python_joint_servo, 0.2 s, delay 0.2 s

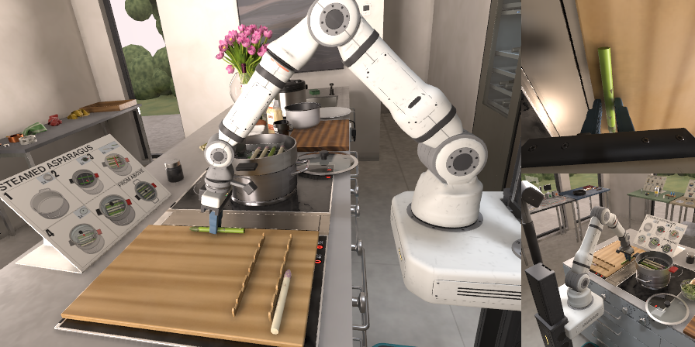R joints -9 35 104 -4 28 13, 635 83 954, 23 0 -97, 0 100 0, 19. Torso joints 549. Base. Camera 286 784 1419, 26 -88 -39, -97 -23 -11
arm.servo_j([-0.157, 0.606, 1.823, -0.078, 0.481, 0.223])
arm.gripper.move(0.019)
torso.move(0.549)
base.move(0.000, 0.000, 0.000)

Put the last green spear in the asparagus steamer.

arm.servo_j([-0.157, 0.608, 1.823, -0.078, 0.481, 0.223])
arm.gripper.move(0.010)
